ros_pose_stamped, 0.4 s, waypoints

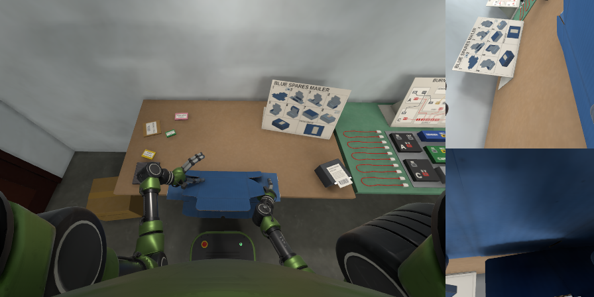R 417 -180 839, 75 23 -62, -26 97 6, 126, tips 0 -75 145, 12 75 146, -12 74 147. L 443 100 977, 46 -86 -24, -45 1 -90, 126, tips 0 75 145, 12 -74 147, -12 -74 147. Base. Head 0 60. Camera 96 0 1771, 50 0 -87, 0 -100 0
right_pose: {position: {x: 0.4175, y: -0.1802, z: 0.8389}, orientation: {x: -0.104, y: 0.894, z: 0.081, w: 0.428}}
right_gripper: {position: 0.1261}
right_thumb: {thumb_x: 0.0000, thumb_y: -0.0753, thumb_z: 0.1448}
right_index: {index_x: 0.0115, index_y: 0.0752, index_z: 0.1461}
right_middle: {middle_x: -0.0115, middle_y: 0.0738, middle_z: 0.1465}
left_pose: {position: {x: 0.4430, y: 0.1004, z: 0.9767}, orientation: {x: -0.339, y: 0.709, z: -0.617, w: 0.029}}
left_gripper: {position: 0.1261}
left_thumb: {thumb_x: 0.0000, thumb_y: 0.0752, thumb_z: 0.1455}
left_index: {index_x: 0.0115, index_y: -0.0740, index_z: 0.1466}
left_middle: {middle_x: -0.0115, middle_y: -0.0739, middle_z: 0.1467}
base: {forward: 0.0000, left: 0.0000, turn_left: 0.000}
head: {pan: -0.001, tilt: 1.049}

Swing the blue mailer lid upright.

right_pose: {position: {x: 0.4156, y: -0.1802, z: 0.8319}, orientation: {x: -0.102, y: 0.897, z: 0.083, w: 0.421}}
right_gripper: {position: 0.1179}
right_thumb: {thumb_x: 0.0000, thumb_y: -0.0683, thumb_z: 0.1473}
right_index: {index_x: 0.0115, index_y: 0.0682, index_z: 0.1481}
right_middle: {middle_x: -0.0115, middle_y: 0.0736, middle_z: 0.1467}
left_pose: {position: {x: 0.5070, y: 0.1149, z: 1.0157}, orientation: {x: -0.323, y: 0.687, z: -0.651, w: 0.007}}
left_gripper: {position: 0.1260}
left_thumb: {thumb_x: 0.0000, thumb_y: 0.0786, thumb_z: 0.1439}
left_index: {index_x: 0.0115, index_y: -0.0738, index_z: 0.1463}
left_middle: {middle_x: -0.0115, middle_y: -0.0734, middle_z: 0.1467}
base: {forward: 0.0000, left: 0.0001, turn_left: 0.000}
